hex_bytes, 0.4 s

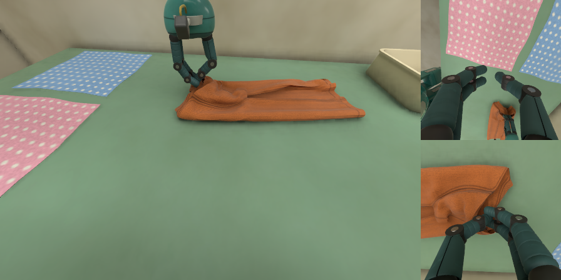R -37 173 343, 0 100 2, -100 0 1, 0, tips 0 -5 142, 12 -4 144, -12 -6 143. L -355 33 218, 0 100 0, -7 0 100, 14, tips 0 16 146, 12 -15 147, -12 -15 147. Base. Head 0 49. Camera 235, 0 75 66, 100 0 0

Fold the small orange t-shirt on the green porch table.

7F871F66D7FC80F7DDFF1800800800800800800800800800800800800800800800E4D800800800800800800800800800800800800800800
